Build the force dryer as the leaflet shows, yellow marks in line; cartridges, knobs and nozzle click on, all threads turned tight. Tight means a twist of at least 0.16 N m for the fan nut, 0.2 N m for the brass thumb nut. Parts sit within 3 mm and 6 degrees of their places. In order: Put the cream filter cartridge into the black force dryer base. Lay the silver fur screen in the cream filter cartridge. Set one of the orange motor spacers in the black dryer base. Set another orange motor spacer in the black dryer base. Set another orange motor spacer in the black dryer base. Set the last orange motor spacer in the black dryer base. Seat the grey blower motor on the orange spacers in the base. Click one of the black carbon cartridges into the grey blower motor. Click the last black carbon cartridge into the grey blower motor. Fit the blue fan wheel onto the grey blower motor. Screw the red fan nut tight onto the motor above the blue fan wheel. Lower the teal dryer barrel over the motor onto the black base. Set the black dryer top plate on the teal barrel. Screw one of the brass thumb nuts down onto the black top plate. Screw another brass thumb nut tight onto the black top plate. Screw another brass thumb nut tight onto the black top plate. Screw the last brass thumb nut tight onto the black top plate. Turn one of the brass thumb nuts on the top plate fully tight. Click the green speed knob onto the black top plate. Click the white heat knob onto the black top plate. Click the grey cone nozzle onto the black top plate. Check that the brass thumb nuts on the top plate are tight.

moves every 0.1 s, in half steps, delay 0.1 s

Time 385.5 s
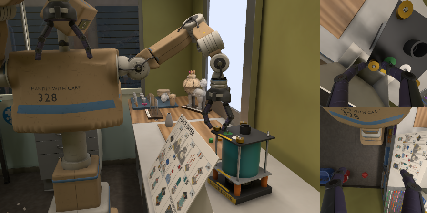C515 R431516455500600500599500517126t500426646i500574647e374478474 L554586489500600500591500459036t500526646i500474646e540498539

L496496502500386500500e500498494
L496496502500386500500
L496496502500384500500e502502496
L498498502500384500500e500498494
L498498502500384500500t500496500i500504500
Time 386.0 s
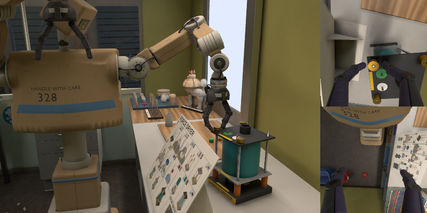C515 R431516455500600500599500517126t500426646i500574647e373478474 L554586489500600500582500557036t500526646i500474646e540498539

L496496502500386500500e502504498
L496496502498386500500t500496500i500504500e498498496
L498496502500388500500t500496500i500504500
L498496502500392500500t500496500i500504500
L498498502500432500500t500496500i500504500
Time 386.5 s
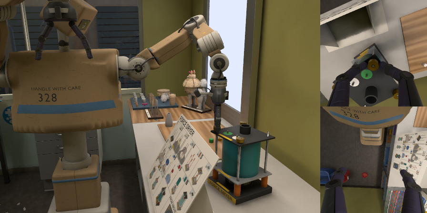C515 R431516455500600500599500517126t500426646i500574647e374478474 L554586489500600500494500600025t500521646i500479646e540498539

L498498502500472500500t500496500i500504500
Lt500494498i500510497
Lt500480491i500530486
L496498502498508500500t500469482i500545471
L496496502498546500500t500467480i500547467
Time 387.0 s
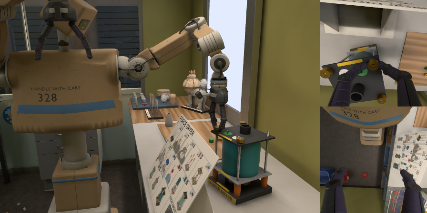C515 R431516455500600500599500517126t500426646i500574647e374479474 L554586489500600500473500596020t500518645i500482646e540499539

L496496502500588500500t500466480i500547467
L496496502500608498500t500467481e488478488
L496494502500614498500
L496496502500614500500
L496496502502614500500
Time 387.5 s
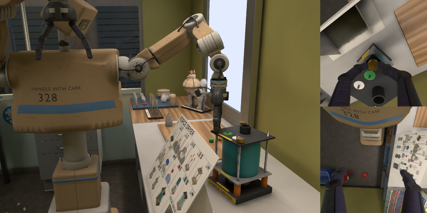C515 R431516455500600500599500517126t500426646i500574647e373478474 L554586489500600499553500585018t500517645i500482646e538495538

L496494502500614500500
L496496502500614500500
L496496504500616500500
L496496504500616498500
L496496504500616500500
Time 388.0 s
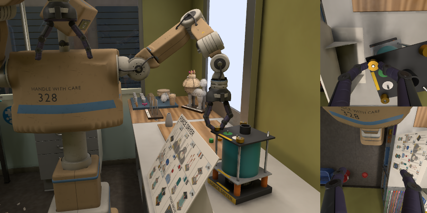C515 R431516455500600500599500517126t500426646i500574647e373478474 L554586489500600500600500498018t500517645i500482646e535491536

L496496504500614500500
L496496504500616500500e485480482
L496496504500614498500
L498496504500614498500e494492488
L498496504500612500500e502502496
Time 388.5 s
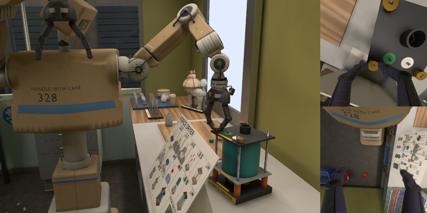C515 R431516455500600500599500517126t500426646i500574647e373478474 L554586488500600500549500413018t500517645i500482646e532487533

L498496504500614500500
L498496504500614500500e504504498
L498494504500614498500
L500496504500614500500e504502498
L500496504500614500500e504502498
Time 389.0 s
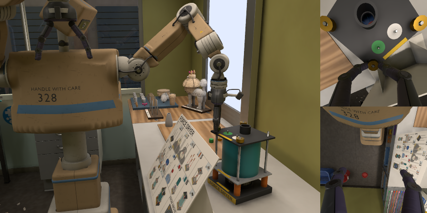C515 R431516455500600500599500517126t500426646i500574647e374478474 L554586489500600501451500413018t500517645i500482646e532487533

L500496504500616500500t500474487i500538478
L500496502500614498500t500491497i500515495
L498496502500606498500t500501500i500499500
L498496502500568500500t500503500i500497500
Lt500504500i500495500
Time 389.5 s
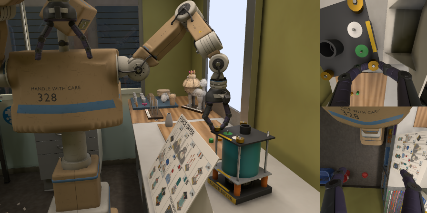C515 R431516456500600500599500517126t500426646i500574647e374478474 L554586489501600501400501492022t500519645i500481646e530484531

Lt500506500i500494500
Lt500506500
L498496502498494500500
L498496502498458500500
L496496502500416500500
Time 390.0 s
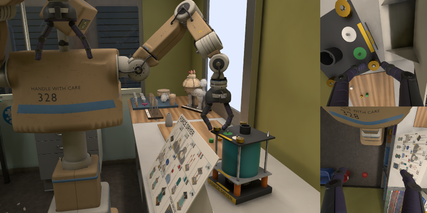C515 R431516455500600500599500517126t500426646i500574647e374478474 L554586489500600500400500492035t500526645i500475646e531485532

L496496500500394500500t500500501
L498496500500388500500
L498498502500386500500
L498498502500386500500
L496496502500386498500
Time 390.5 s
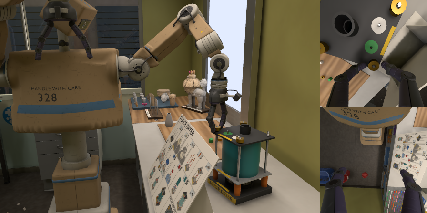C515 R431516455500600500599500517126t500426646i500574647e374478474 L554586489499600500450500413036t500527646i500474646e534489535

L496496502500386498500
L496496502500384500500
L498498502500384500500
L498498502500386500500
L496496502500388500500
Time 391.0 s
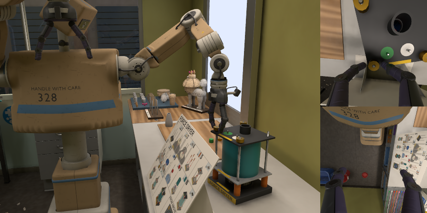C515 R431516455500600500599500517126t500426646i500574647e374478474 L554586489500600500549500413036t500527646i500474646e537494537

L496496502500388500500
L498496502500384500500
L498496502500388500500
L498498502500386500500
L496498502500386500500e500500494
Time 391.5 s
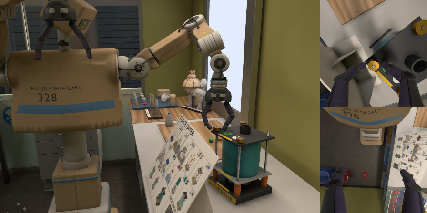C515 R431516455500600500599500517126t500426646i500574647e373478474 L554586489500600500600500497036t500527646i500474646e540498539

L496496502500388500500
L496496502500386500500
L498496502500384500500t500495500i500504500e500498494
L498496502500384500500t500494500
L496496502500386500500i500504500e502502496
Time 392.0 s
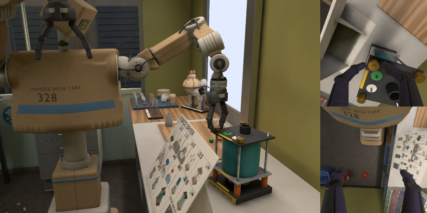C515 R431516456500600500599500517126t500426646i500574647e374478474 L554586489500600500554500584032t500524646i500476646e540498539

L496498502500388500500t500494500i500504500e500498496
L498498502500392500500t500494500i500504500e498494494
L498496502500428500500t500494500i500504500
Lt500495498i500506498
Lt500481491i500527488
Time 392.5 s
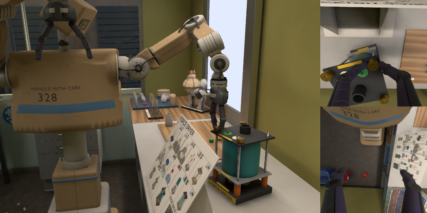C515 R431516456500600500599500517126t500426646i500574647e374478474 L554586489500600501474499597022t500518647i500479647e540497538

Lt500469482i500542474
L496496500500504500500t500465478i500547467
L496496500498540498500t500465478i500547468
L498496500498584500500
L498494500500610500500t500466479
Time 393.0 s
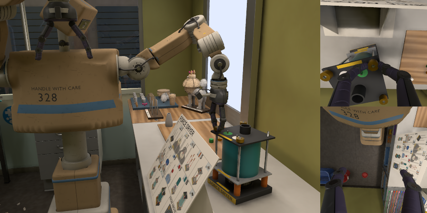C515 R431516456500600500599500517126t500426646i500574647e373478474 L554586489500600500493500600018t500516645i500482645e539497538

L496494500500616500500
L496494500500616500500
L496494500500616500500
L494494500500616500500e486480488
L494494502500614500500
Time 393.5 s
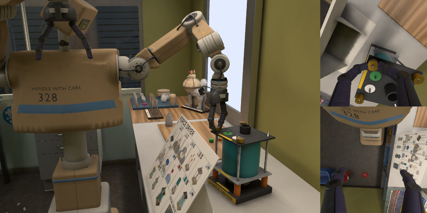C515 R431516455500600500599500517126t500426646i500574647e373478474 L554586489500600500582500558018t500516645i500482645e536492536

L494494502500616500500
L494496502500616500500
L494496502500614500500
L494494504500614500500
L496494504500614500500e488482484
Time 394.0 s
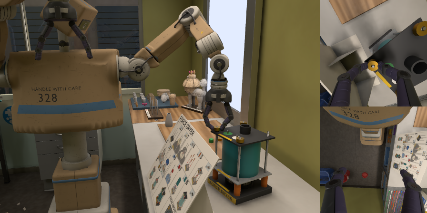C515 R431516455500600500599500517126t500426646i500574647e373479474 L554586488500600500591500459018t500516645i500482645e533488534

L496496504500614500500e496492492
L496496504500614500500
L496494504500614500500e498498494
L496494504500614500500e504504498
L498496506500614500500
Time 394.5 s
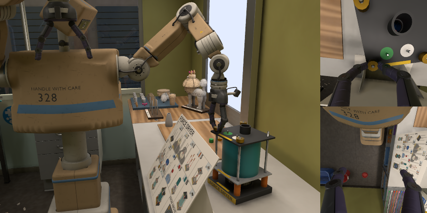C515 R431516455500600500599500517126t500426646i500574647e373478474 L554586488500600500513500401018t500516645i500482645e532487533

L498496506500616500500e504504500
L498494504500614498500
L498494504500612498500e500500494
L498494504500614500500t500472485i500540477e504504498
L500496504500614500500t500488496i500517494
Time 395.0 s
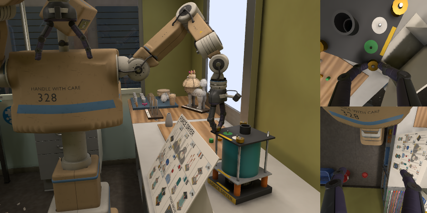C515 R431516455500600500599500517126t500426646i500574647e374478474 L554586489500600500421500439018t500516645i500482645e532487533

L500496504500610500500t500501500i500499500
L500494502500572498500t500503500i500497500
L498496502500530500500t500504499i500495500
L498496502500506500500t500507499i500493500
Lt500507500i500495501
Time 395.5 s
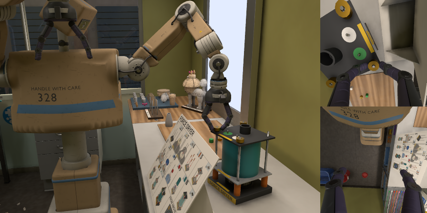C515 R431516455500600500599500517126t500426646i500574647e374478474 L554586489500600500400500498026t500521646i500478646e531485532

L496496502500494500500t500505501
L496498502500458500500t500501501
L496498502500416500500
L498496502500390500500
L498496502500384500500
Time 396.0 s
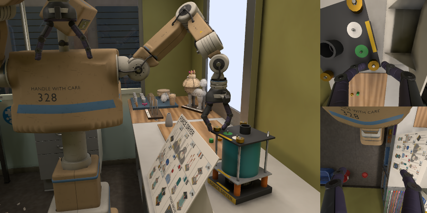C515 R431516455500600500599500517126t500426646i500574647e374478474 L554586489500600500409500459036t500526646i500474647e533487534

L498498502500384498500
L496498502500384498500
L496496502500388500500
L498496502500386500500
L498496502500386500500
